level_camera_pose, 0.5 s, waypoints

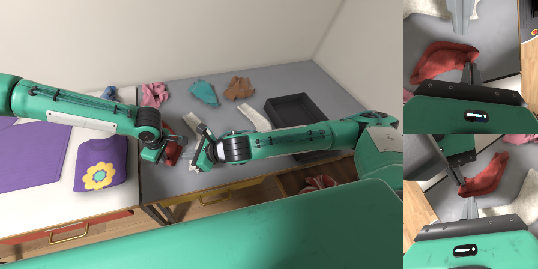R -55 543 300, -72 64 25, 32 -1 95, 0. L -143 565 300, 1 100 4, -32 4 -95, 4. Base. Head -12 54. Camera 1412, 0 81 59, 100 0 0
R486636325428564525532499595000 L464641325501600504468504405004 B500500500 E500500

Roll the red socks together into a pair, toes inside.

R487636326428564525532499595001 L466639329492597477469476408005
